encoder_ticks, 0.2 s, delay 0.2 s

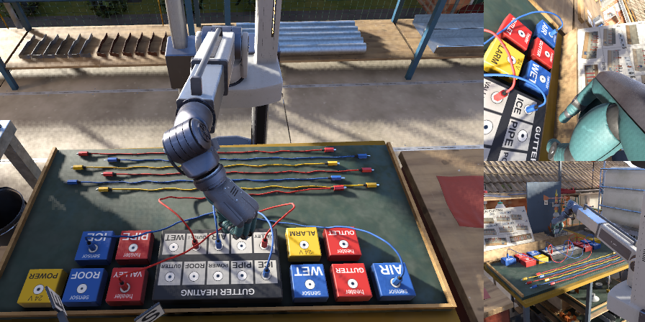R joints 6 107 212 30 -81 -74, 792 14 199, 25 -11 -96, 43 91 0, 10, tips 15 27 122, 15 67 123, 7 36 87, -9 32 79, -19 32 70. Torso joints 575. Base. Camera 1142 6 849, -64 4 -77, 6 100 0
2118,3264,212,2394,1129,1205,10,15,27,122,15,67,123,7,36,87,-9,32,79,-19,32,70,575,0,0,2048

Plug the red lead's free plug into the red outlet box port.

2057,3257,200,2469,1113,968,7,15,30,122,15,66,123,6,36,87,-9,32,78,-18,32,70,575,0,0,2048
